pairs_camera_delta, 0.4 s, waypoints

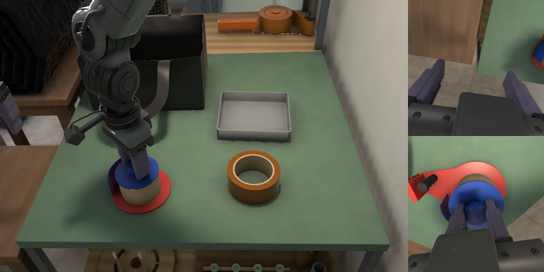R -134 58 743, 6 73 68, 69 46 -55, 32. L -389 -19 677, 6 73 68, 100 -1 -7, 94. Camera 1397, -6 -73 -68

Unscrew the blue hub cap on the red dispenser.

R: position x=-1 y=+1 z=+0 rotation rx=-0.5 ry=-6.0 rz=-5.6 grip=+14 | L: position x=-1 y=+1 z=+0
